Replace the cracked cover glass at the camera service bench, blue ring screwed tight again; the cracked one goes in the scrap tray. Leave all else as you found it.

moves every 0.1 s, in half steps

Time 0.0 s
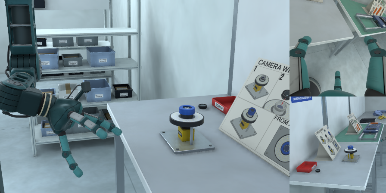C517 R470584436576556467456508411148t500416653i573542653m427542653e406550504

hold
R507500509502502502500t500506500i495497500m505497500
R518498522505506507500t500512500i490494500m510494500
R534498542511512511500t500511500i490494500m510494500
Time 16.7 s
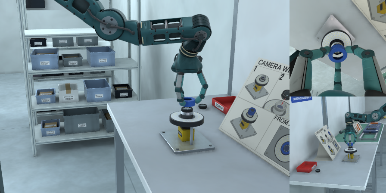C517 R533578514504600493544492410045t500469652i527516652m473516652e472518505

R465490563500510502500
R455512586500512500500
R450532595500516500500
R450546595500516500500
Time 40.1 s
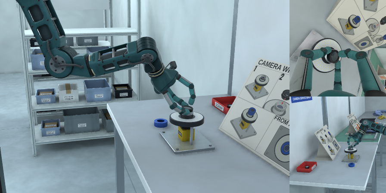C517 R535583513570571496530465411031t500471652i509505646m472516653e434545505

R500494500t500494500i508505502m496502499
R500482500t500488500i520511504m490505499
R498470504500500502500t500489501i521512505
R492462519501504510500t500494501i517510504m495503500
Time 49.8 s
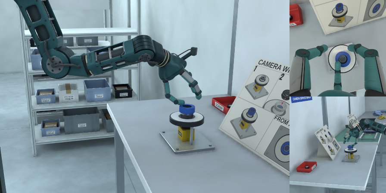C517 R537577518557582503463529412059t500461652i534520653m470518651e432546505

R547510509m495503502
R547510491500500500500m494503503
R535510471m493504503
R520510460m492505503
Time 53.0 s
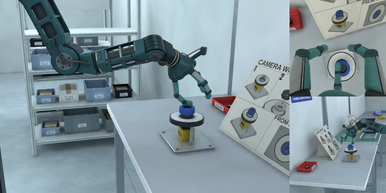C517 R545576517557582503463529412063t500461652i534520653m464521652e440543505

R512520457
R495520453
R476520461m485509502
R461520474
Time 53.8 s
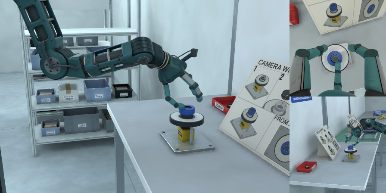C517 R535577511558581503463529412062t500461652i534520653m467519653e432546503

R503518549
R522518544
R537518528
R543516510m483510502
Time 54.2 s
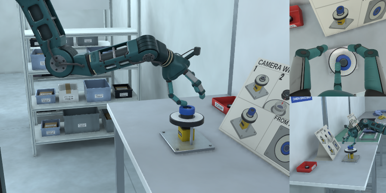C517 R540576518558582503463529412064t500461652i534520653m464521653e435545505

R534496498
R523482490500500504500
R503496486492490521500m492505501
R482514484485480543500m498501500
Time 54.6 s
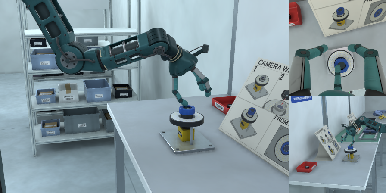C517 R543575517548588502465521409072t500461652i534520653m453527655e442542504

R467522485482476554500m505497499
R465522484482476556500m506497499
R471522489482476556500m507496499
R479522494482476552500m507496499
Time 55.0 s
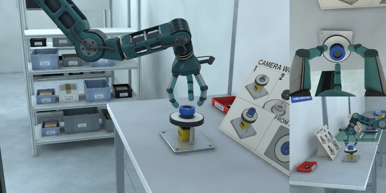C517 R535580513509599495478497402067t500461652i534520653m460523653e458532503

R488524497488484535500m506496499
R496526498
R498524498
R498516500
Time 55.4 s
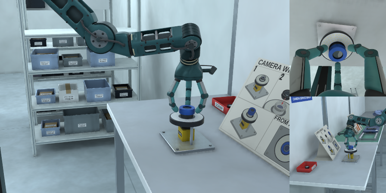C517 R533585513498600492484491402063t500461652i534520653m465520653e465526504

R498508500
hold
R502502500
hold
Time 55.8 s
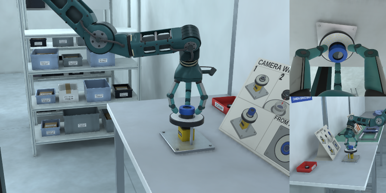C517 R533586513499600492484491402063t500461652i534520653m465520653e465527504

Rt500503500i497499500m503498500
R500498500500502500500t500508500i493496500m508496500
R500500500500504500500t500502499i497498499m503498499
R502500500500506500500t500510498i487492496m513492496
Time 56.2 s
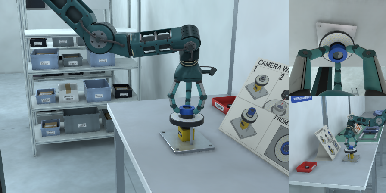C517 R533586513498600492482492402052t500466652i529517652m470517652e465527504

R500500500500508500500t500504500i497498500m504498500
R500500500500510500500t500499501i502501501m498501501
R500500500500514500500t500507498i489494497m511494496
R500500500500526500500t500517493i477487489m523487489
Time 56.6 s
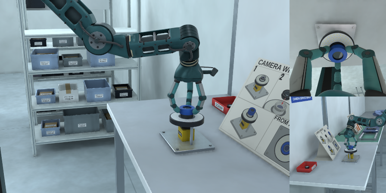C517 R533586513498600492473492404047t500468652i527516652m472516652e464528504

R502500500500542500500t500524489i470483483m530483483
R500500500500562500500t500522491i471483484m529483485
R500498500498580500500
R500498500498590500500m529483484
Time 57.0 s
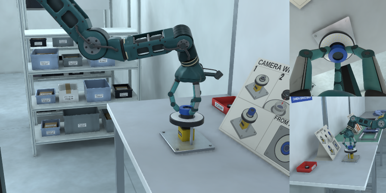C517 R533586513494600493432491428045t500470651i527516651m473515651e460531505

R500498500500590500500
R502498498500572498500
R502500498500552498500t500522491m528485485
R502500502498538500500
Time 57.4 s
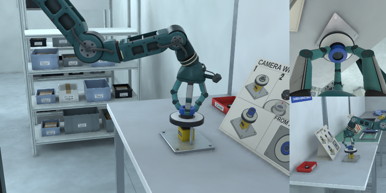C517 R534586513492600497407492465045t500470651i526515651m472516652e456534507

R500500502498530502500t500520491i472484485
R498500502500520500500t500519492i473485486m528484485
hold
hold
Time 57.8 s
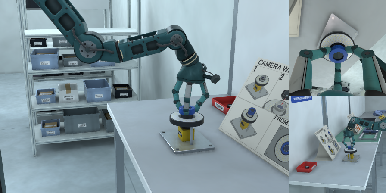C517 R534586513492600498404492473045t500471651i527516652m472516652e456535508

R498498502t500514495i478488490m523488490
Rt500505499i492496498m508496498
R498496502t500499500i500500501m499500500
Ri501500500m499501500
R500496500t500499499i501500499m498501500
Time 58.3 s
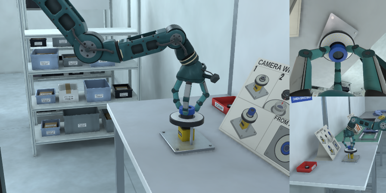C517 R534586513492600498404492475050t500468652i530517653m471517652e456535508

R500494498t500499499i501500499m498501500
R500482498t500495500i504502499m495503500
R498470500t500488501i510506500m490506500
R496460500499498490500t500483501i514508500m487508500
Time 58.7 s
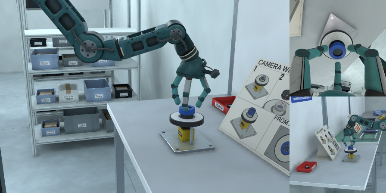C517 R534581513493600498403493475066t500459652i536521652m464521652e456534508

R494452499498494476500t500481501i516509501m485509500
R484444500498488460500t500482500i516509500m484509500
R474436499498484445500t500488500m488507500
R466434498498484439500
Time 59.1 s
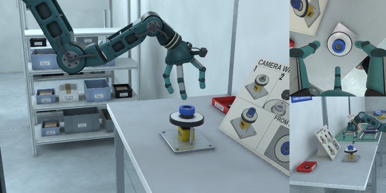C517 R531568513526597497409524466106t500438652i553531652m447531653e442542508

R462436498498484439500i503502500
R460442498498484441500t500499500
R460450498500484446500
R466466496498488458500
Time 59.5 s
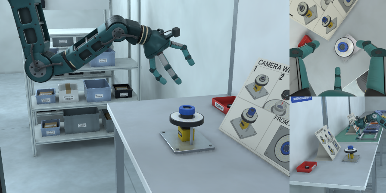C517 R523556513562578502430557457110t500437652i555532652m445532652e418549507

R474480497499494472500
R486492499499496486500
hold
hold
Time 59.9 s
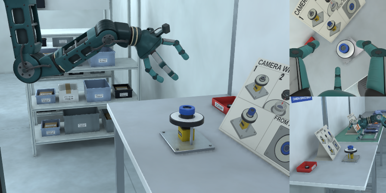C517 R521554512569572503437563455110t500437652i555532652m445532652e409550507

hold
hold
hold
hold
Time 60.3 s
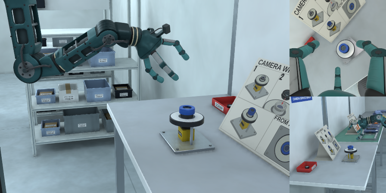C517 R521554512569572503437563455110t500437652i555532652m445532652e409550507

hold
hold
hold
hold
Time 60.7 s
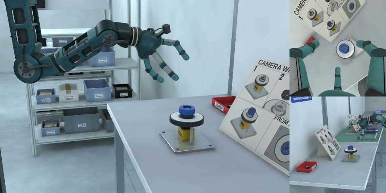C517 R521554512569572503437563455110t500437652i555532652m445532652e409550507

hold
hold
hold
hold
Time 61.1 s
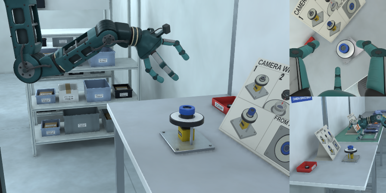C517 R521554512569572503437563455110t500437652i555532652m445532652e409550507

done
